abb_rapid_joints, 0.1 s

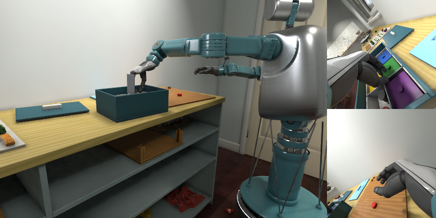R joints 71 8 -79 95 -1 -31 144, 520 217 946, -5 98 -17, 100 5 0, 19, tips 15 30 124, 24 63 126, 6 63 125. L joints 117 91 -107 87 47 -88 93, 407 716 894, -1 11 -99, 9 -99 -11, 14, tips 15 -32 125, 24 -61 125, 6 -62 125. Torso joints 198. Base. Camera -435 1174 1068, 78 -56 -27, -58 -81 2
T_ROB_R: MoveAbsJ [71.4,7.9,-78.8,95.2,-1.1,-30.8,143.8], vmax, fine, tool0;
T_ROB_R: g_MoveTo 18.7;
T_ROB_R: Set_thumb [15.0,29.8,124.3];
T_ROB_R: Set_index [23.6,63.5,125.6];
T_ROB_R: Set_middle [6.1,63.5,124.9];
T_ROB_L: MoveAbsJ [116.6,90.7,-106.6,86.7,46.9,-88.2,93.1], vmax, fine, tool0;
T_ROB_L: g_MoveTo 14.1;
T_ROB_L: Set_thumb [15.0,-32.4,124.8];
T_ROB_L: Set_index [23.9,-61.2,125.5];
T_ROB_L: Set_middle [6.2,-61.8,125.1];
Set_torso [197.7];
Set_base [0.0,0.0,0.0];

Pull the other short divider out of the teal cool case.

T_ROB_R: Set_thumb [15.0,29.8,124.4];
T_ROB_R: Set_index [23.6,63.6,125.6];
T_ROB_L: MoveAbsJ [116.1,90.3,-106.9,85.6,48.1,-87.3,92.8], vmax, fine, tool0;
T_ROB_L: g_MoveTo 14.0;
T_ROB_L: Set_thumb [14.9,-32.5,124.8];
T_ROB_L: Set_index [23.9,-61.6,125.6];
T_ROB_L: Set_middle [6.3,-61.6,125.0];
